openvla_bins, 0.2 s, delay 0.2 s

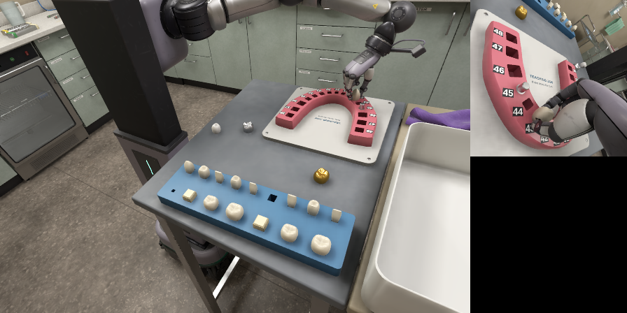R 330 -169 753, 14 73 67, -95 30 -13, 9, tips 12 24 104, 13 53 105, 6 37 52, -8 36 47. Base. Camera 477, -13 -73 -67

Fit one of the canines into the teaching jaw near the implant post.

128 126 126 128 128 128 40 128 125 128 128 131 128 128 128 128 128 128 128 128 128 128
